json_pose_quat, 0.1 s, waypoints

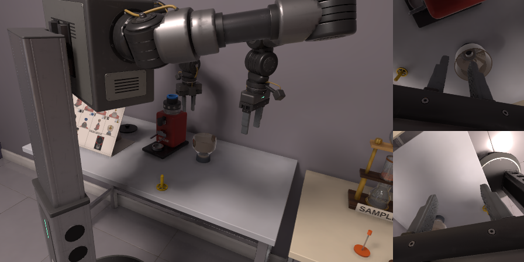R 401 -331 347, 0 0 -100, -98 -17 0, 67. L 500 107 251, 4 0 -100, 96 -28 4, 31. Base. Camera -289 -832 703, 61 67 -42, 76 -65 6
{"right": {"position": [0.401, -0.331, 0.347], "rotation": [0.000, 0.766, -0.643, 0.001], "gripper": 0.067}, "left": {"position": [0.500, 0.107, 0.251], "rotation": [0.013, 0.800, 0.599, 0.014], "gripper": 0.031}, "base": [0.000, 0.000, 0.000]}

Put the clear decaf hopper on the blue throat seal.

{"right": {"position": [0.402, -0.331, 0.348]}, "left": {"position": [0.496, 0.071, 0.221], "rotation": [0.023, 0.861, 0.508, 0.014], "gripper": 0.027}}
